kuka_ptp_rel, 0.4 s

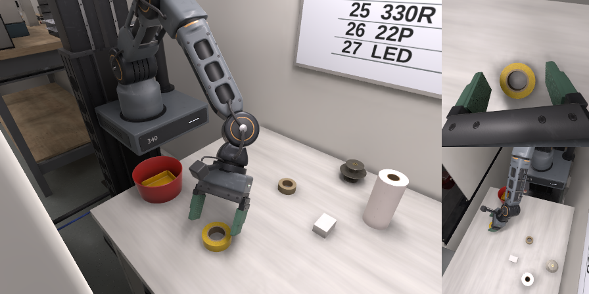R joints 4 43 97 -64 41 -64, 581 -151 58, 21 -61 -77, -94 -34 1, 81. Torso joints 392. Camera 861 -391 483, -60 57 -56, 70 71 -3

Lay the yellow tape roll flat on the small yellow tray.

PTP_REL {A1 0.54, A2 1.51, A3 -1.11, A4 -0.65, A5 -0.49, A6 0.31}
